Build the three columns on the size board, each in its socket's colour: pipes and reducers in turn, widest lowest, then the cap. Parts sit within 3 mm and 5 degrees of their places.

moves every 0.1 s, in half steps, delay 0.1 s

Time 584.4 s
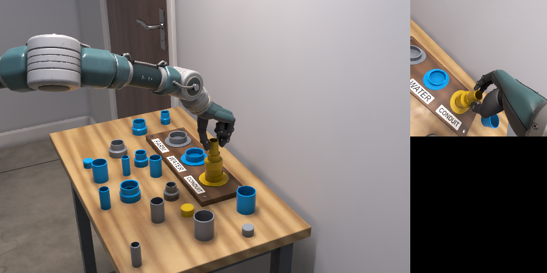C528 R505663556500600500580500560030t514523624i524569625m506568626r490542556l478541552e426586492

Rr500499504
R494496501l500500503
R493496499r500500502l500500502
hold
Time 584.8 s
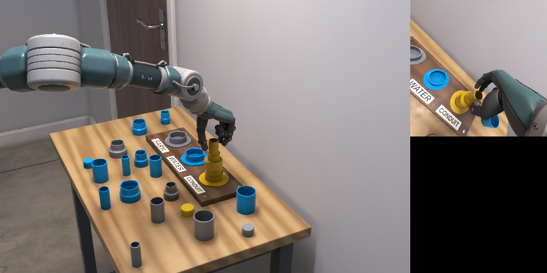C528 R505663557500600500580500560040t515519624i524574625m506574626r490540562l479539557e426585492

Rr500500502
Rr500500502l501500501
hold
R496490500t500496500i500504500m500504500
R496466500t500493500i500508500m500508500
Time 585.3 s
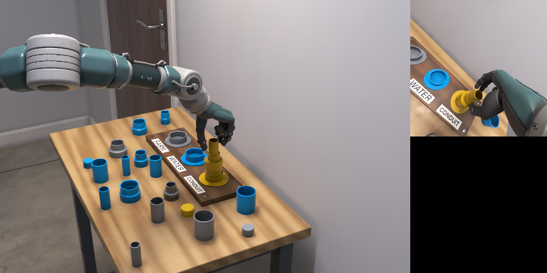C528 R504663556500600500580500560041t515519624i524574625m506574626r490540565l479539559e426585491

R491442491500502500500i500507500
R476432465500508500500e471476459
R462444436499516498500
R453478419500526500500
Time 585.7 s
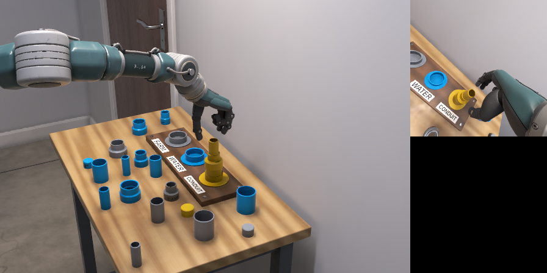C528 R502652552500600500582500557055t515512624i524582625m506582626r490540566l479539559e422582487

R451518415500532500500
R455554422498536501500
R459574434498536501500
R464586442498536501500
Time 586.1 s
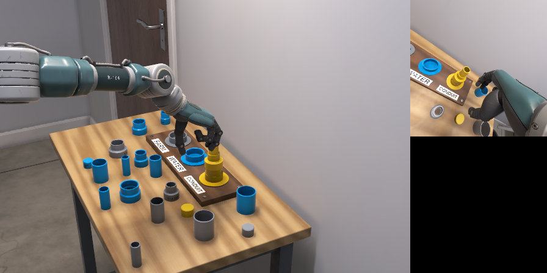C528 R493657534501600500593499536055t515512624i524582625m506582626r490540566l479539559e413583472

R467584449500534500500
R474568462500526500500
R481546474500518500500
R488522486
